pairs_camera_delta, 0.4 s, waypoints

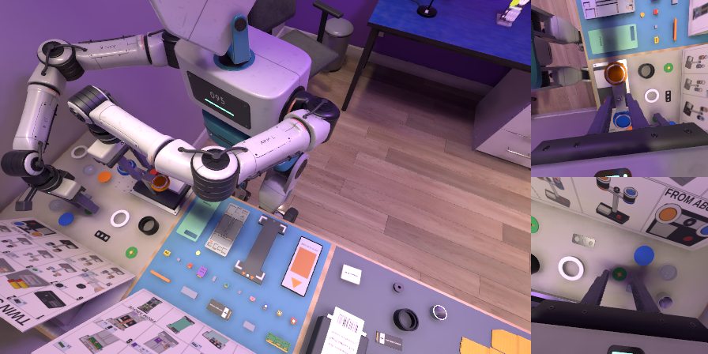R -586 96 854, -1 49 87, -95 -27 13, 51. L -363 -19 759, -2 50 87, -42 78 -46, 32. Base. Camera 826, 2 -49 -87

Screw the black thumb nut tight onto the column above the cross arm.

R: position x=+0 y=+0 z=+0 | L: position x=+71 y=+30 z=-42 rotation rx=+0.1 ry=+0.0 rz=+0.0 grip=+6 | base forward=+0 left=+0 turn_left=+0.0
